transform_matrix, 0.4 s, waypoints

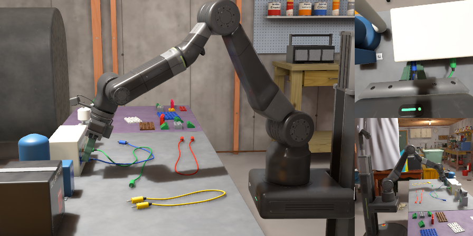R 697 143 814, 38 3 -93, 8 -100 0, 13. Base. Camera 420 1417 1189, 0 -98 -20, -100 0 -1
matrix: 0.923 0.081 0.376 0.697 0.073 -0.997 0.034 0.143 0.378 -0.004 -0.926 0.814; gripper: 0.013
base: 0.000 0.000 0.000

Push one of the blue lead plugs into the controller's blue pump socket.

matrix: 0.924 0.080 0.375 0.696 0.073 -0.997 0.033 0.143 0.376 -0.003 -0.927 0.814; gripper: 0.027
